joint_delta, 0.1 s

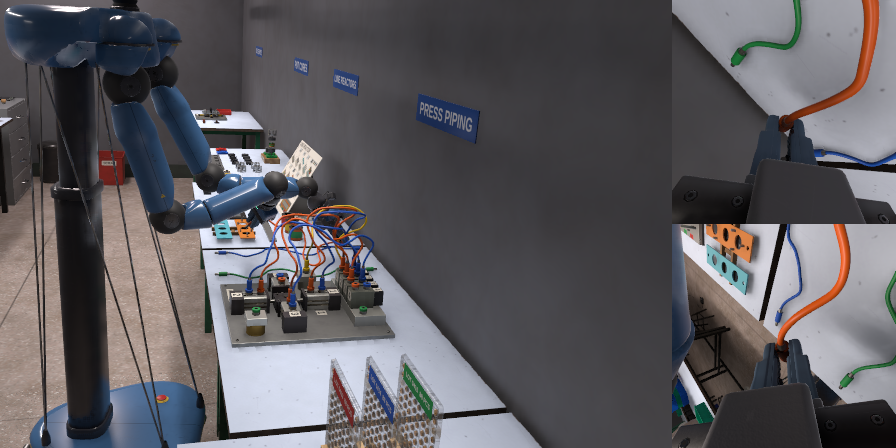R joints -23 10 100 47 -106 -3, 390 83 964, -30 63 -71, 54 -50 -68, 12. L joints -5 20 74 -5 -58 -126, 693 183 881, 60 3 -80, -60 67 -43, 12. Torso joints 736. Base. Camera 472 -1861 1559, 9 95 -29, 100 -7 7

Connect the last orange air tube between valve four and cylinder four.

R572476600520504442488 L475481583550388621488 B500500500
